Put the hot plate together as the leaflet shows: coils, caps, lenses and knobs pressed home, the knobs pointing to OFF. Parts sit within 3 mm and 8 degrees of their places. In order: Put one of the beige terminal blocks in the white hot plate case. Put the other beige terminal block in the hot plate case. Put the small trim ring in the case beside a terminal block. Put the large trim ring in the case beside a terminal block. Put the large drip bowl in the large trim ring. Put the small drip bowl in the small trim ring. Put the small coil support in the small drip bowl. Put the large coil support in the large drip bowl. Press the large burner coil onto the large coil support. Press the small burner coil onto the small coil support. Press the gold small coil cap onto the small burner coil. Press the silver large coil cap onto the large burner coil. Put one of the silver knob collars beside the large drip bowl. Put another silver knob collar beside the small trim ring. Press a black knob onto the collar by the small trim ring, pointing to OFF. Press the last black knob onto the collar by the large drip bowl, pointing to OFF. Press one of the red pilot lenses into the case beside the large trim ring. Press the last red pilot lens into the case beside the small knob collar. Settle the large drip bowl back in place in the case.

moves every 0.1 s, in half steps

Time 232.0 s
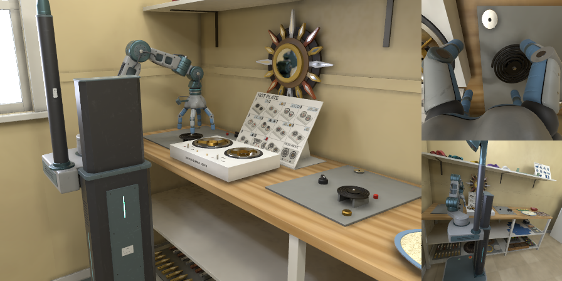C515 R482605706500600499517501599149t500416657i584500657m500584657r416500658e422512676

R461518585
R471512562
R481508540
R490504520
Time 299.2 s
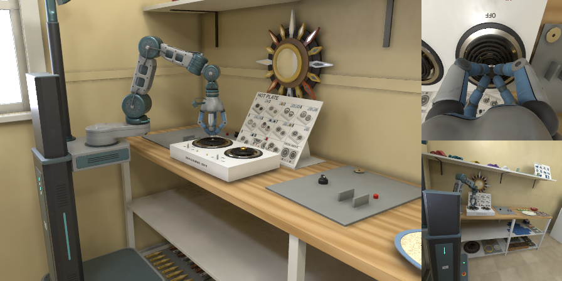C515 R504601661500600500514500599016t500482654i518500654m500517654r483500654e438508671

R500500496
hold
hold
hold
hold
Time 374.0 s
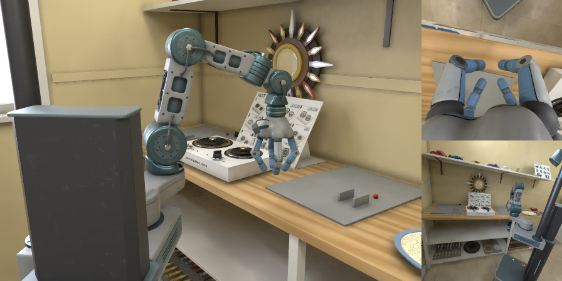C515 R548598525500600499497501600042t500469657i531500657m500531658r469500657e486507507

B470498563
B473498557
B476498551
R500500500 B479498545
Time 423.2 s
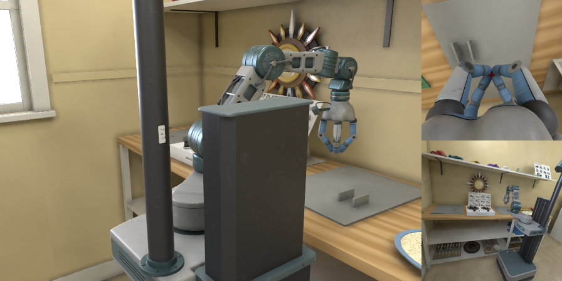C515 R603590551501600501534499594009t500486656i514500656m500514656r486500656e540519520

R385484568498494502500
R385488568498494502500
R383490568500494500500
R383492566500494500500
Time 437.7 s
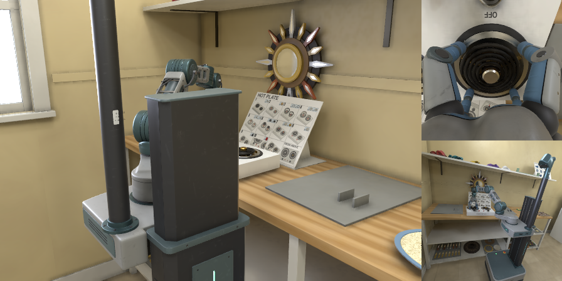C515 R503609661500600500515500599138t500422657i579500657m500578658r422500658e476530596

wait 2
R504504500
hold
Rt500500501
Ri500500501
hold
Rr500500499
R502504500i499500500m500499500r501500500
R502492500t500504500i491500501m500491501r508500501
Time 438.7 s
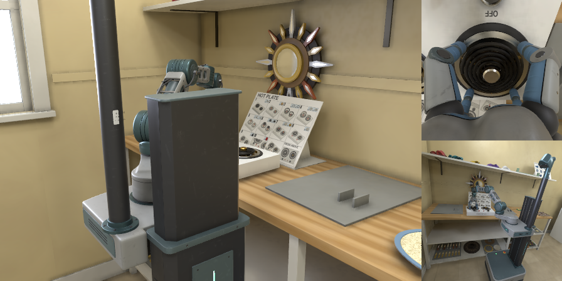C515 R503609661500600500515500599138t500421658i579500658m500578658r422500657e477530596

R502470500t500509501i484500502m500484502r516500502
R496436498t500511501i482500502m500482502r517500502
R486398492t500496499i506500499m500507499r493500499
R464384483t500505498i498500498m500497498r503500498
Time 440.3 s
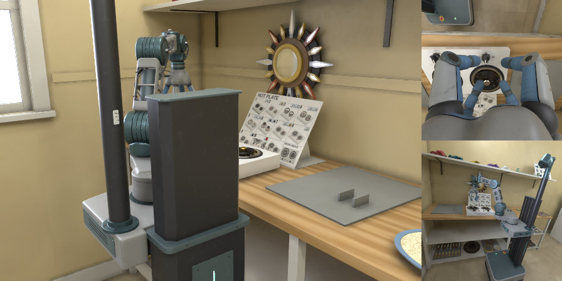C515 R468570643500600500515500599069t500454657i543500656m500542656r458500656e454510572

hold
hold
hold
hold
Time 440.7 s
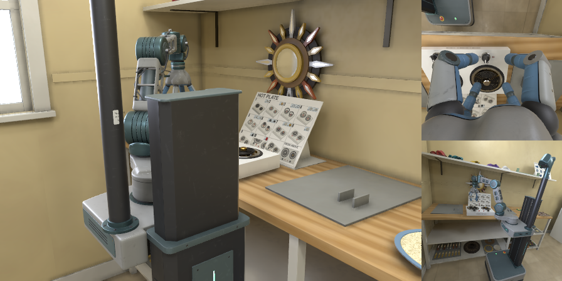C515 R468570643500600500515500599079t500451658i549500657m500549657r451500657e454511573

hold
hold
hold
hold
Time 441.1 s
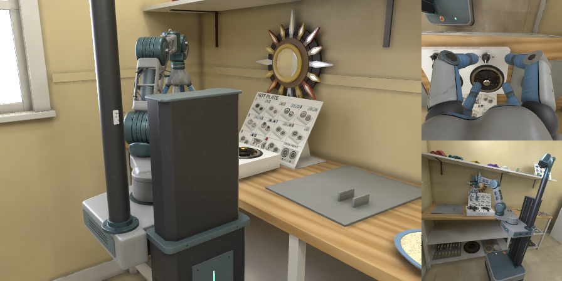C515 R468570643500600500515500599079t500451658i549500657m500549657r451500657e454511573

done
